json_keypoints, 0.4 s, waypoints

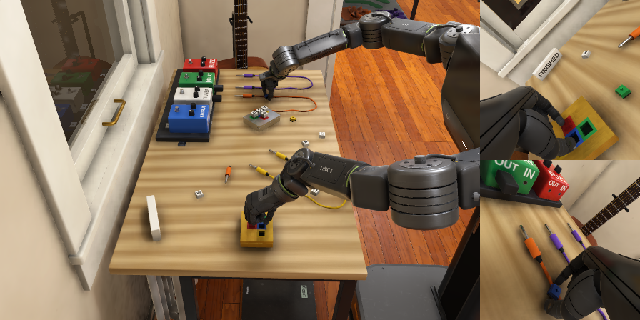R 551 -497 14, 0 0 -100, 41 -91 0, 13, tips 13 21 104, 12 58 106, 5 37 62, -8 34 56, -18 33 50. L 576 129 44, 3 0 -100, -100 0 -3, 11, tips 13 -23 105, 12 -57 105, 6 -37 62, -8 -34 55, -18 -33 50. Base. Camera 580 838 801, 4 -78 -63, -100 -4 -1
{"right": {"points": [550.7, -496.3, 133.8, 544.0, -481.6, 13.7, 557.8, -512.1, 13.9], "thumb": [12.7, 21.2, 104.1], "index": [12.4, 57.5, 105.8], "middle": [5.4, 36.9, 62.4], "ring": [-8.3, 33.5, 55.6], "little": [-18.1, 32.6, 50.2]}, "left": {"points": [572.6, 129.8, 163.9, 560.4, 129.4, 43.6, 591.3, 129.5, 44.4], "thumb": [13.1, -23.1, 104.6], "index": [12.5, -56.5, 104.9], "middle": [5.7, -36.6, 61.9], "ring": [-7.9, -34.1, 55.3], "little": [-17.8, -32.6, 49.9]}, "base": [0.0, 0.0, 0.000]}

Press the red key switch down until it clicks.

{"right": {"points": [551.7, -495.5, 133.8, 546.3, -484.0, 13.7, 557.2, -508.0, 13.9], "thumb": [12.7, 25.2, 104.1], "index": [12.9, 51.5, 104.8], "middle": [5.3, 36.9, 61.8], "little": [-17.8, 32.6, 49.7]}, "left": {"points": [572.3, 131.3, 166.4, 557.2, 131.3, 46.4, 588.2, 131.4, 46.5], "thumb": [12.1, -21.1, 104.6], "index": [12.9, -53.4, 104.8], "middle": [5.6, -36.7, 61.1], "ring": [-7.9, -34.1, 54.6], "little": [-17.7, -32.6, 50.1]}, "base": [-0.1, 0.0, 0.000]}
